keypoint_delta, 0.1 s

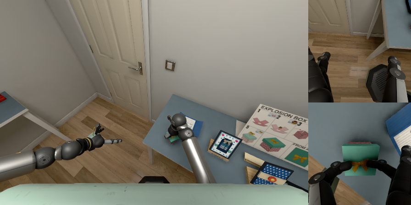R 133 732 312, 0 100 9, 89 -4 46, 29, tips 0 -25 129, 23 92 138, 0 22 130, -23 95 136. L -274 652 278, 35 72 60, 87 -1 -50, 126, tips 0 76 145, 23 -103 129, 0 -74 147, -23 -102 130. Base. Head 0 50. Camera 797, 0 77 64, 100 0 0

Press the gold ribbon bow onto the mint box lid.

R500500500485500492515499508t500491501i500509492m500510500r500506495 L500500500t500500500i500501500m500500500r500498498 B500500500
